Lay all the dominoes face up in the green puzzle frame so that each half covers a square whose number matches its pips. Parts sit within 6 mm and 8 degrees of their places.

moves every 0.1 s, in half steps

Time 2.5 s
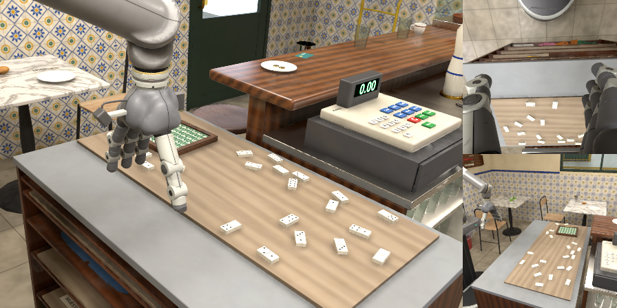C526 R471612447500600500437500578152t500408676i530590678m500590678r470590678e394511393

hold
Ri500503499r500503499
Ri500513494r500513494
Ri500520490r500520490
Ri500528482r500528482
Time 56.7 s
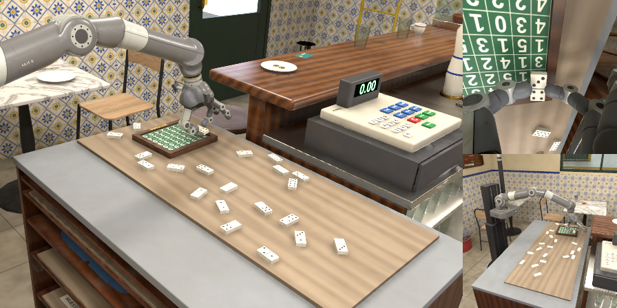C526 R485672646517597516566477572017t500476659i530610668m500517660r470610668e403581571

R507512499i500503498r500503498
R506506500t500501499i500501499m500499499r500501500
R503504500t500499500i500499501m500500499r500498501
Rt500498500m500502500
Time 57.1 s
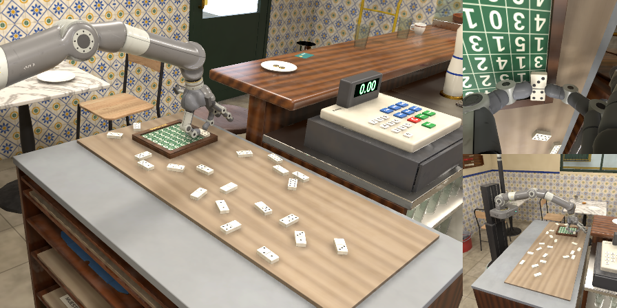C526 R487674646517597516566477572017t500476658i530612667m500517660r470613667e404583571

R500500500t500497500m500503500
Rt500497500i500501500m500505500r500502499
Rt500499500i500507495m500504500r500508494
Ri500510492r500510493
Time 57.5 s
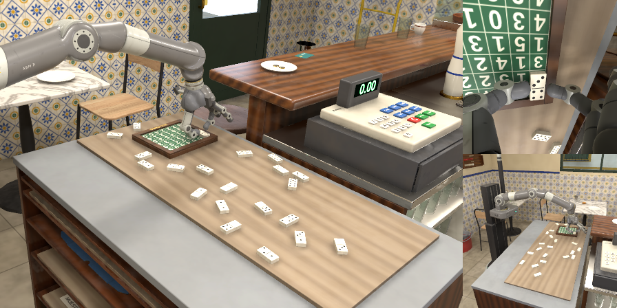C526 R487675646517597516566477572024t500474658i530614666m500521660r470612667e404584571

R500494500t500501499i500509492r500511492
R500482500i500510492
R509474492497492497500t500498500m500504500r500505496
R525476480496480493500i500509492
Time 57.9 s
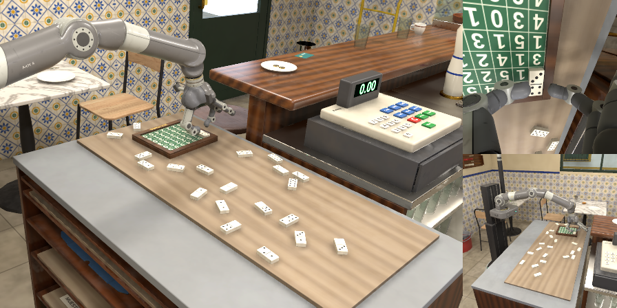C526 R487672646517597516565477572025t500474658i530619662m500522660r470623659e403582570

R546484465495464488500i500505496
R568488450491450484500r500501499
R580490443490442480500t500499500
R582496441489440478500
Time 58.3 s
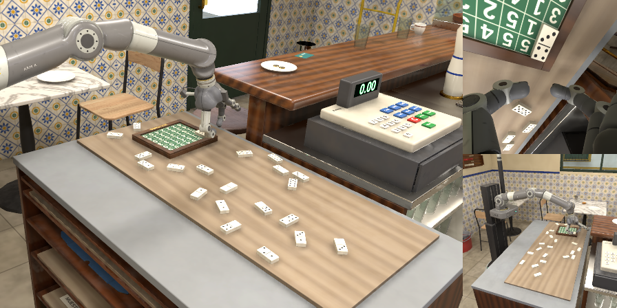C526 R501668636524596517530476592030t500472658i530624657m500526660r470624657e409581564

R580502440486438478500
R580506440486440478500
R571512448487448479500
R553514461488460484500
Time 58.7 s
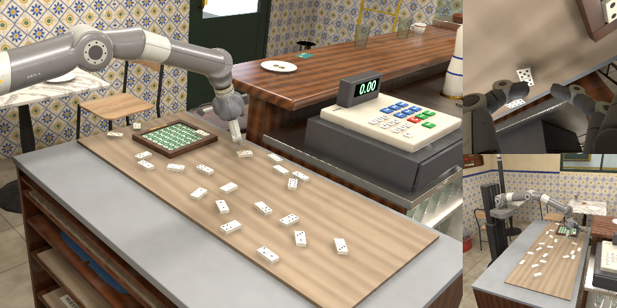C526 R519670623531593519483485598031t500472658i530625657m500526660r470625657e417585555

R533510476494476490500
R513506491496490496500
hold
hold
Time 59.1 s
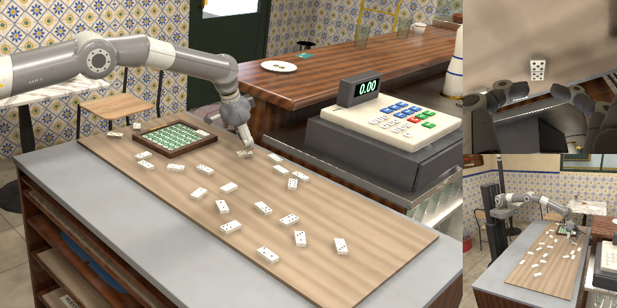C526 R523671620533592520471490595031t500472658i530625657m500526660r470625657e419588554

hold
R501518499
R503536500
R501540501
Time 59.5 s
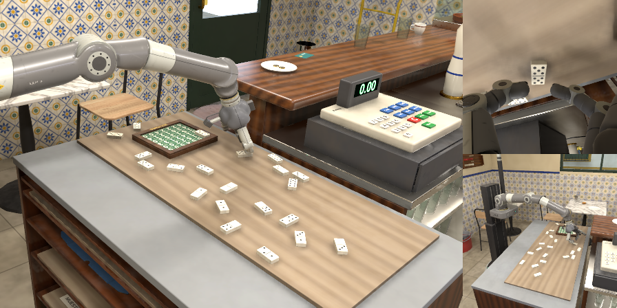C526 R523675620533593519472490595031t500472658i530625657m500526660r470625657e420590554

R501530501501498499500t500504500m500496500
R500518500t500505500m500489500
R501510499t500505500m500490500
Rt500504500m500495500
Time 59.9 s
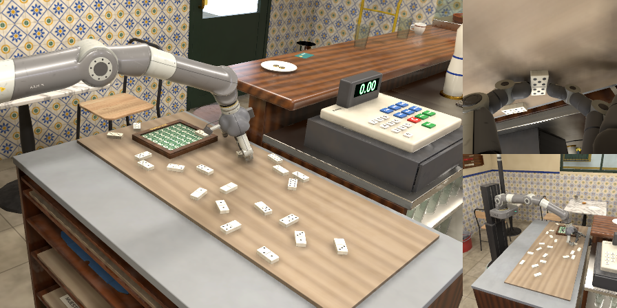C526 R523680620533592520471490595022t500475658i530625657m500520660r470625657e420593554

R500502500t500498500
Rt500500499i500498502m500497498r500498502
Rt500501498i500494505m500495497r500494505
Ri500493506r500493506
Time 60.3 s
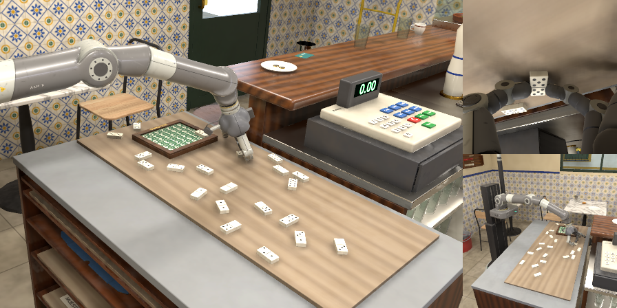C526 R524680620533592520471490595019t500475657i530623658m500518660r470623659e420593554

Rt500503499i500492506m500495498r500493506
R499498499i500492506m500495499r500492506
R500488500i500492506r500492506
R496474501i500492505m500496499r500495504
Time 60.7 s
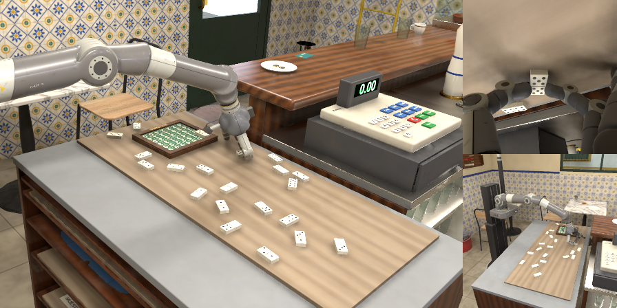C526 R523679620533592520471490595018t500476657i530613666m500517660r470613666e420592554

R474452510499490501500t500503499i500492505m500495498r500495503
R446436521499480501500t500502500i500495503m500497499r500498501
R417450533500470503500r500502499
R396480539500462503500i500501499r500500499e468412494
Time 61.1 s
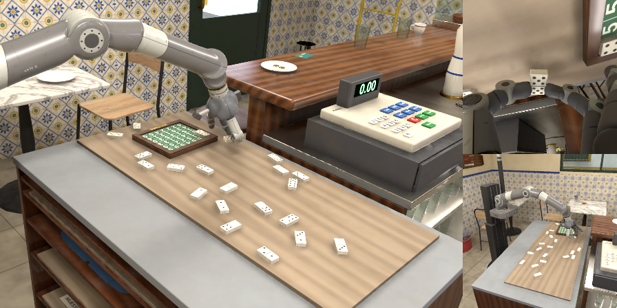C526 R512668625529592524458490590018t500476658i530606670m500517660r470610668e416575552

R387494544500456503500t500503499i500502499m500496499
R381494547501454501500i500501499r500499500
R398496539503462500500i500499500m500495498r500497502
R426500528503472500500t500503499i500498501
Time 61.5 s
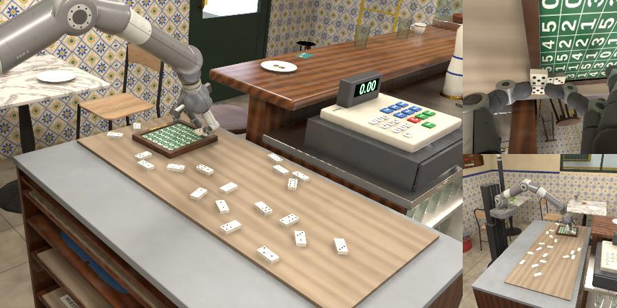C526 R487667634520592533431489572017t500476658i530607670m500517661r470610668e409560550

R461504516501484501500i500498501r500496503
R487504503
R500500500m500496498
Ri500501499r500501499
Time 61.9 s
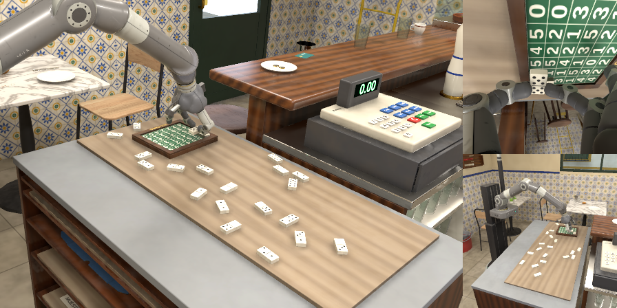C526 R482667636517592535426489567017t500476658i530606670m500517661r470606671e409558549

Ri500503499r500503498
R500510500i500504498
R500524503499498499500r500503498
R498530504t500502499i500502499r500503498
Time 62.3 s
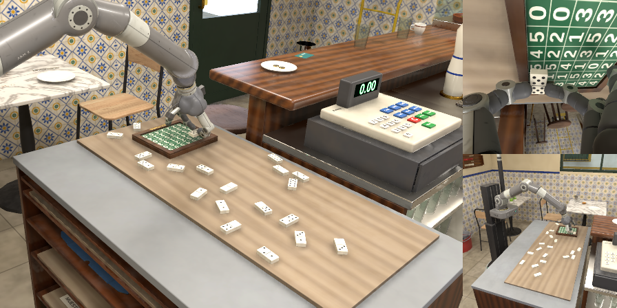C526 R482671637517592534426489566017t500476658i530609669m500517661r470609669e409560550

R500526503i500502498m500497498r500503498
R503516500i500503498r500503498
R506510498m500497499
R506508500t500501500i500501500m500499500r500500499
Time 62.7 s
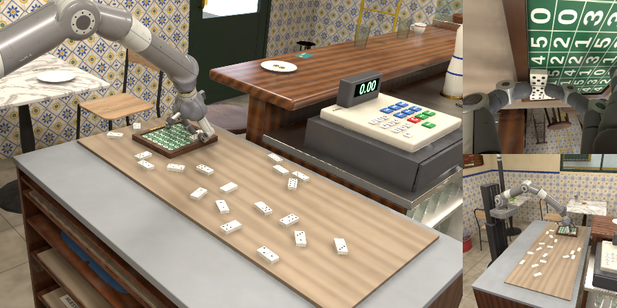C526 R483675637518592535426489566017t500476658i530612667m500517661r470612667e411563551

R503504500t500499500i500498501m500501500r500498501
Rt500498500m500502500
Rt500496500m500504500
Rt500496500
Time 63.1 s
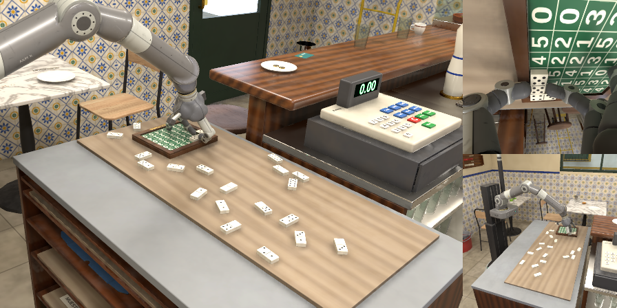C526 R483675637518592535426489566022t500474658i530610668m500519661r470610668e411563551

hold
Rt500497500
R500490500
R501478499500502500500t500498500m500502499
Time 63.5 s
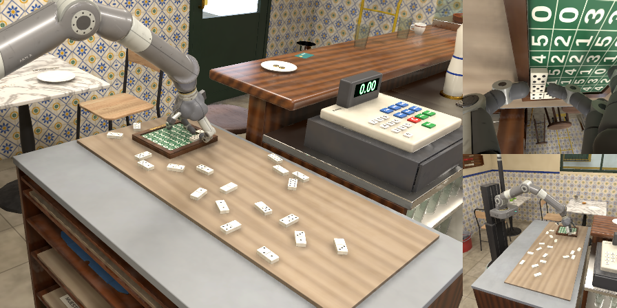C526 R483674637518592535426489566026t500472658i530610668m500521661r470610668e411563551

R516474485505516503500i500507495m500506499r500507495
R537480467511538509500i500510493m500505499r500510493
R566482445520564520500t500501500i500512492r500511492
R587482429530584524500i500508494m500501500r500508494
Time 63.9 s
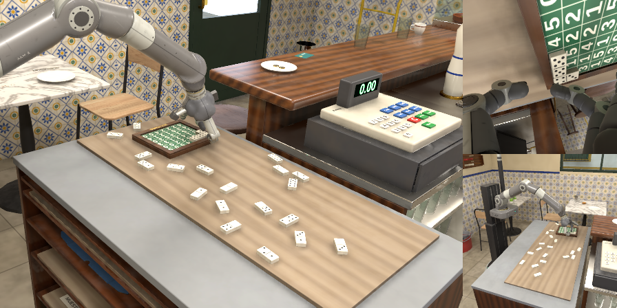C526 R491669630521591537449478583032t500471658i530619662m500526660r470618662e412560546

R597486419535592528500t500501500i500505496r500506495
R596488418536592532500
R597492417538590533500i500502498
R596494418540590534500
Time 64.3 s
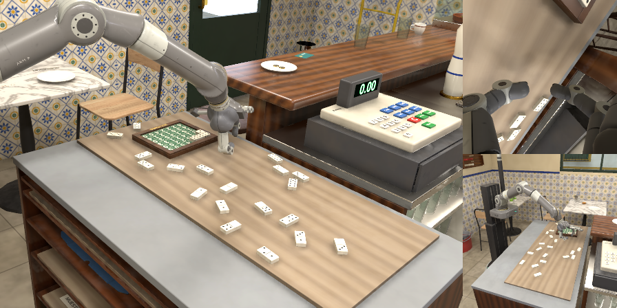C526 R513666612529585543522450584031t500472658i530624658m500526660r470624657e418562537

R596498415543588534500
R594500416545586535500
R594506416546584537500e532546469
R594508419547582538500
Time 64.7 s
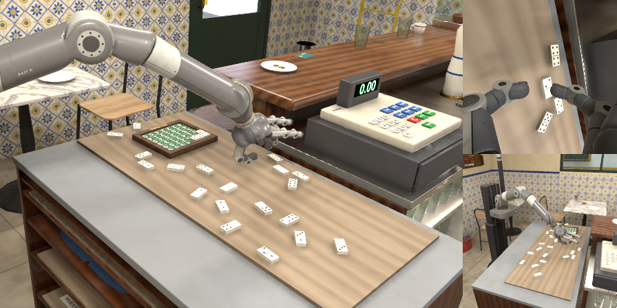C526 R537667591538578550583448519031t500472658i530624657m500526660r470624657e425570529

R596512418550580541500
R594514416553578541500
R578516431545564532500
R557516450534546523500
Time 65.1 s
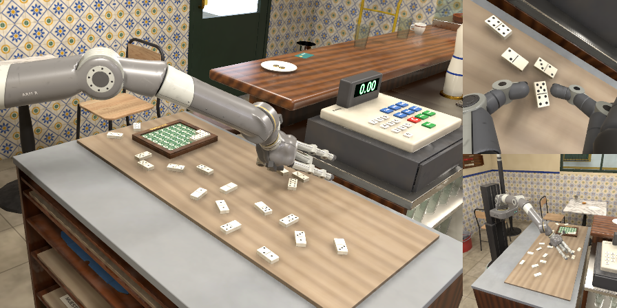C526 R556669575544571555588479458031t500472658i530624657m500526660r470624657e432588522

R531510475520526514500
R512504492
hold
hold
